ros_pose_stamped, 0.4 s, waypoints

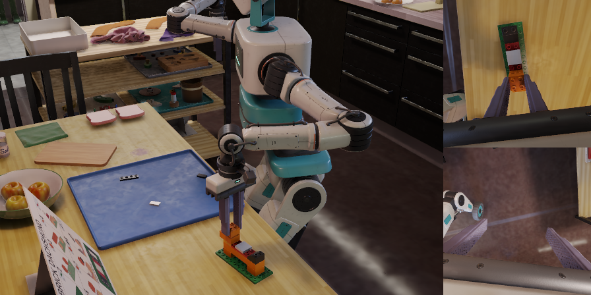R 170 -604 977, 0 0 -100, 0 -100 0, 128. L 225 519 853, 0 0 -100, 83 56 0, 30. Base. Camera 337 1656 1682, -7 -88 -46, -100 9 -2
right_pose: {position: {x: 0.1698, y: -0.6038, z: 0.9769}, orientation: {x: -1.000, y: 0.000, z: 0.000, w: 0.001}}
right_gripper: {position: 0.1280}
left_pose: {position: {x: 0.2251, y: 0.5193, z: 0.8528}, orientation: {x: -0.467, y: -0.884, z: -0.001, w: 0.000}}
left_gripper: {position: 0.0302}
base: {forward: 0.0000, left: 0.0000, turn_left: 0.000}

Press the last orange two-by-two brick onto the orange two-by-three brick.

right_pose: {position: {x: 0.1703, y: -0.6029, z: 0.9773}, orientation: {x: -1.000, y: 0.000, z: 0.000, w: 0.000}}
left_pose: {position: {x: 0.2238, y: 0.5193, z: 0.8474}, orientation: {x: -0.468, y: -0.884, z: 0.000, w: 0.001}}
left_gripper: {position: 0.0000}
base: {forward: 0.0001, left: 0.0000, turn_left: 0.000}
